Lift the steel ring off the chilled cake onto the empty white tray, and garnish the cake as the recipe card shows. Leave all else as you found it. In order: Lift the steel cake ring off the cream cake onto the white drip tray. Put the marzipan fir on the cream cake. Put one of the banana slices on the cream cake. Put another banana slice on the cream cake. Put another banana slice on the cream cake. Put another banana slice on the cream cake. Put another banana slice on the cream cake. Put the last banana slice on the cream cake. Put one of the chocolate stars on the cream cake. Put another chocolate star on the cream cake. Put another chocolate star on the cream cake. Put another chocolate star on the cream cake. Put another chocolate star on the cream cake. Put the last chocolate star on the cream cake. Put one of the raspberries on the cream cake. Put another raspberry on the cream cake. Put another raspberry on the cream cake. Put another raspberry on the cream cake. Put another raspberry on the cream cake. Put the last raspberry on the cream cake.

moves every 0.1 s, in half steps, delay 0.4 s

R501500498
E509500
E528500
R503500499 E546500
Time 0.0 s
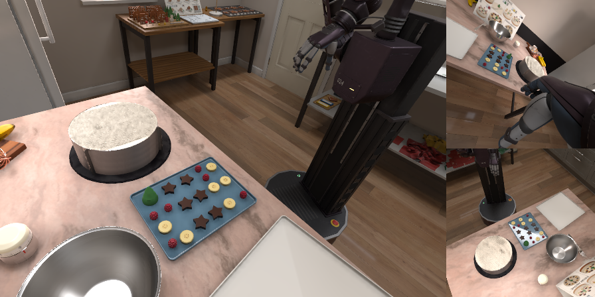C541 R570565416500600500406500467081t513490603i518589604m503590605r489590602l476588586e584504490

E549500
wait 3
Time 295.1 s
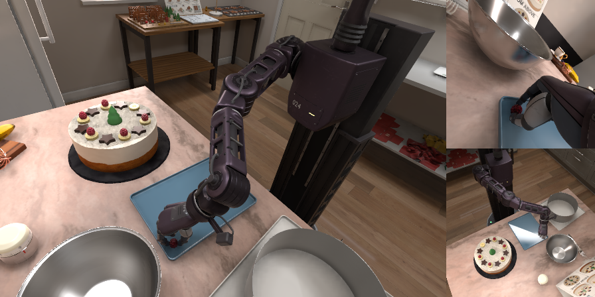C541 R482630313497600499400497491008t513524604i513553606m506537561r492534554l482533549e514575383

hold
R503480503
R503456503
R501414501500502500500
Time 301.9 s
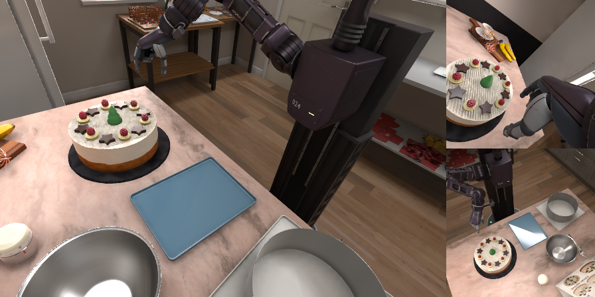C541 R455575412496600500400496507045t512501605i513579606m506537562r492534555l482533550e499528476

R501500499
hold
hold
hold
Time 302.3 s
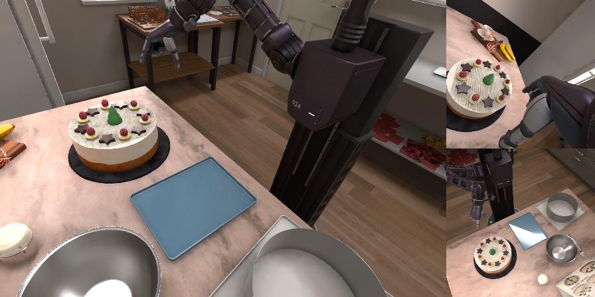C541 R460572412496600500400496508060t512490603i513589604m506537562r492534555l482533550e503524477

hold
hold
hold
hold
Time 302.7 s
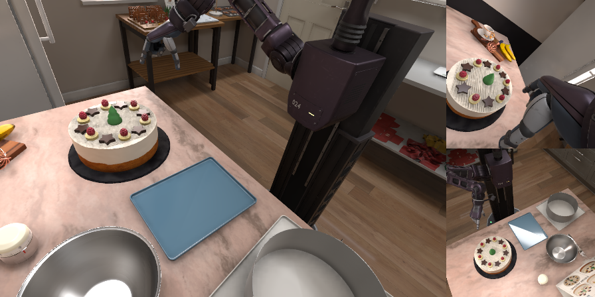C541 R460572412496600501400496508061t512490603i513589604m506537562r492534555l482533550e502524477

hold
hold
hold
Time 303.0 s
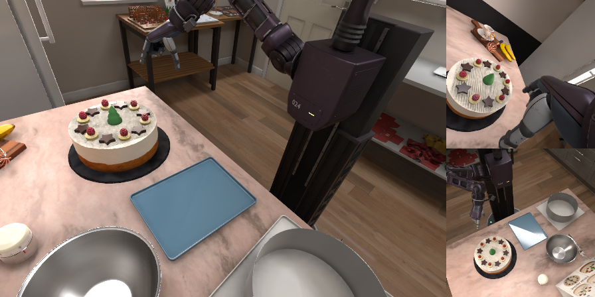C541 R460572412496600501400496508061t512490603i513589604m506537562r492534555l482533550e502524477

hold
hold
hold
hold
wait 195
done
